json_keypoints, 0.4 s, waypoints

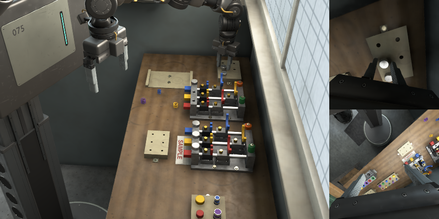R 313 43 405, 0 0 -100, 0 100 0, 110. L 321 784 40, 0 0 -100, 100 -3 0, 37. Base. Camera 875 -576 964, -42 65 -63, 84 54 0
{"right": {"points": [312.3, 42.6, 525.4, 312.7, -22.1, 405.3, 312.4, 107.9, 405.6]}, "left": {"points": [321.1, 784.7, 160.3, 348.9, 783.2, 40.1, 292.2, 785.0, 40.4]}, "base": [0.0, 0.0, 0.000]}

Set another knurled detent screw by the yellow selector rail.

{"right": {"points": [311.3, 42.0, 525.7, 311.9, -22.7, 405.5, 311.5, 107.3, 405.8]}, "left": {"points": [319.5, 784.0, 157.7, 329.8, 783.7, 37.7, 309.8, 784.3, 37.7]}}
